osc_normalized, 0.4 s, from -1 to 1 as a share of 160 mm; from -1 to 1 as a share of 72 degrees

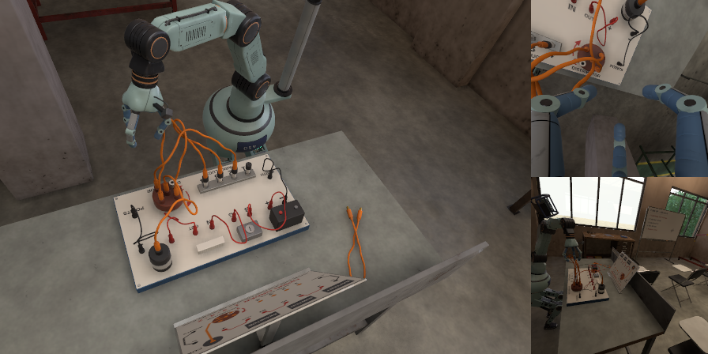R 293 -479 337, 13 -26 -96, -14 -96 24, 69, tips 0 -42 145, 37 22 145, -37 21 145. Base. Camera 1004 -530 1047, -52 33 -79, 43 90 10

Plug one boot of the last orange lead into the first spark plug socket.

[0.012, 0.015, 0.179, -0.034, -0.017, -0.006, 0.03, 0.000, 0.000, 0.000, 0.000, 0.000, 0.000, 0.000, 0.000, 0.000, 0.000, 0.000, 0.000]
